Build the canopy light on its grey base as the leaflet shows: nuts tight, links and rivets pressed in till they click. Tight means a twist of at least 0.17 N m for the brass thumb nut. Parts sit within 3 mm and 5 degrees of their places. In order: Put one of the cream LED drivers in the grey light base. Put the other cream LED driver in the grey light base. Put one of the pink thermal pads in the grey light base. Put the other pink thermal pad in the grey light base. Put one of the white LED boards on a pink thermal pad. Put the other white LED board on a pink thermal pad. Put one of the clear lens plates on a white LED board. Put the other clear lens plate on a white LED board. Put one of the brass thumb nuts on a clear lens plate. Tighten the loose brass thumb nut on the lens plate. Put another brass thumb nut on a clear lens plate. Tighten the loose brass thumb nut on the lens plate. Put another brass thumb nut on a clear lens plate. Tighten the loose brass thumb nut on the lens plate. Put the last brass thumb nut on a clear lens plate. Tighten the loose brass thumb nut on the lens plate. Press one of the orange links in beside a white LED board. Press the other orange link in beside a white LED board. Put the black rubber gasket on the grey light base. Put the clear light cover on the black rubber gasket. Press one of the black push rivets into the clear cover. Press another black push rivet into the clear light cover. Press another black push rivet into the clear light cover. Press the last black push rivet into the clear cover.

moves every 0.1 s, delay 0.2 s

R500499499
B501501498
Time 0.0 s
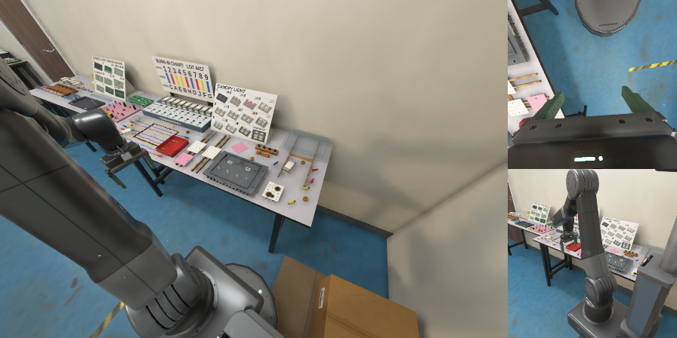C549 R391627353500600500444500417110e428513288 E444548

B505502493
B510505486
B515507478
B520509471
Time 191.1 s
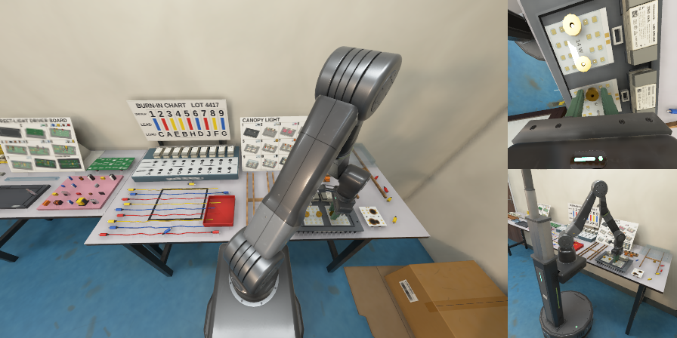C546 R586665344499600500495500600031e545525326 E500545

R500500500500446500500
R500499500500446500500
R499499499500446499500
R499499499500446499500
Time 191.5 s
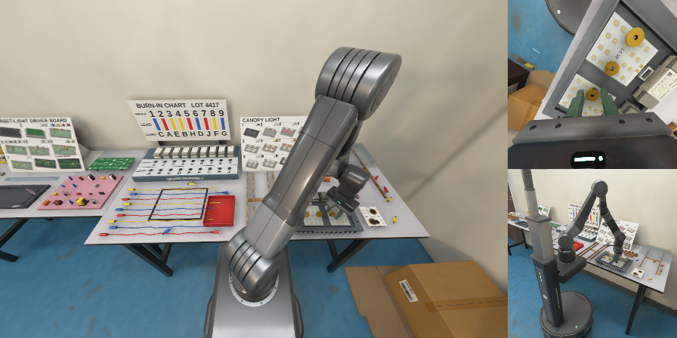C546 R587665344499600500423500563031e545525327 E500545

R499500500500446500500
R499500500500446500500
R499499499500446500500
R499499499500446500500
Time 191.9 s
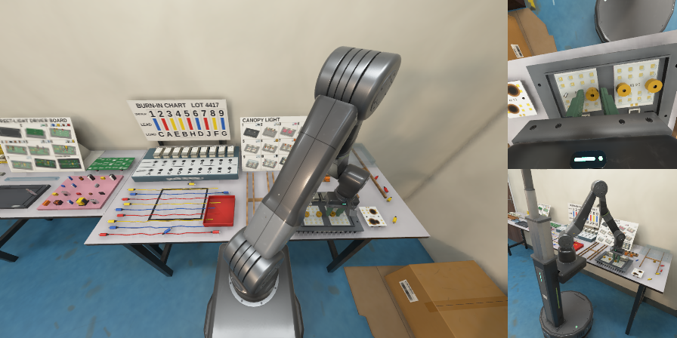C546 R587665344500600500401500485031e545525327 E500545

R499499500500446500500
R499500500500446500500
R499500500500446500500
R500499499500446500500
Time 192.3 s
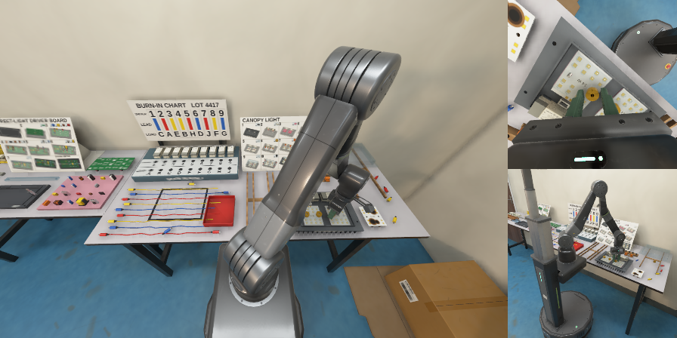C546 R587665344500600500445500416031e545525327 E500545

R500499499500450500483
R499499499501469500500
R499500500501489500500
hold
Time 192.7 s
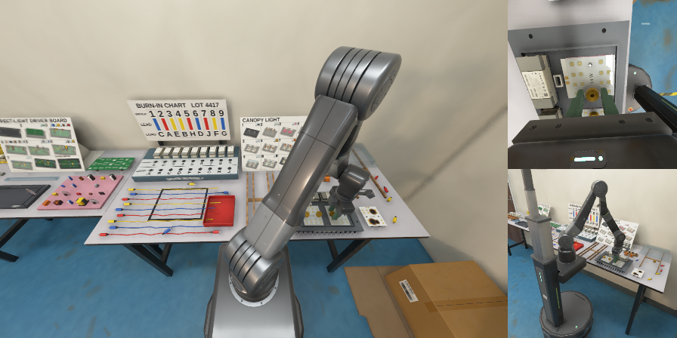C546 R587665344500600500510500401031e545525326 E500545

hold
hold
R499500500500500499491
hold
hold
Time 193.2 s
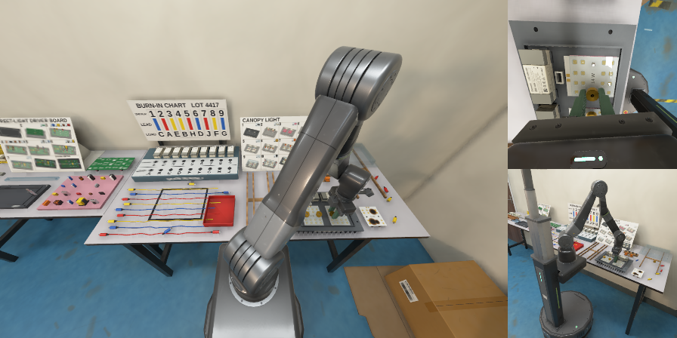C546 R587665344500600500512500401022e545525326 E500545

R499500500500524500500
R499500500500547500500
R499500500500553500500
R499500500500554500500
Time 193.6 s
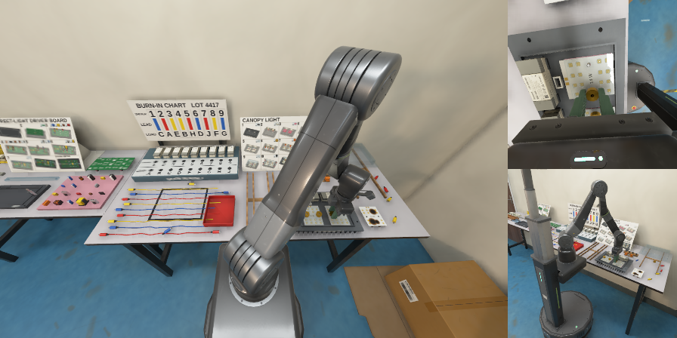C546 R587665344500600500476500403022e545525327 E500545

R499500500500554500500
R499500500500554500500
R499500500500554500500
R499500500500554500500
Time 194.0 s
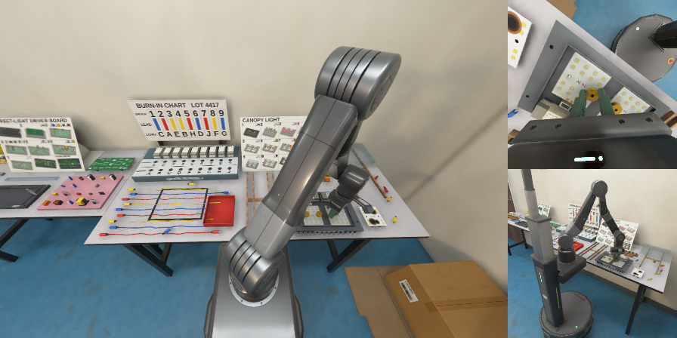C546 R587665344500600500412500452022e545525327 E500545

R499500500500554500500
R499500500500555500500
R499500500500555500500
R499500500500554500500
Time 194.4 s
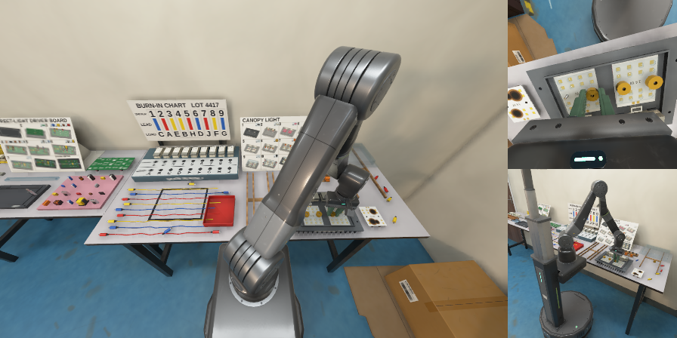C546 R587665344500600500406500534022e545525327 E500545

R499500500500554500500
R499500500500554500500
R499500500500554500500
R499500500500554500500
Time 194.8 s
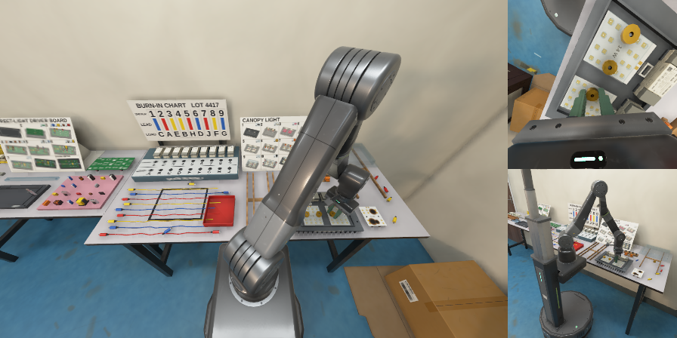C546 R587665344500600499462500592022e545525327 E500545

R499500500500554500500
R499500500500554500500
R499500500500554500500
R499500500500554500500
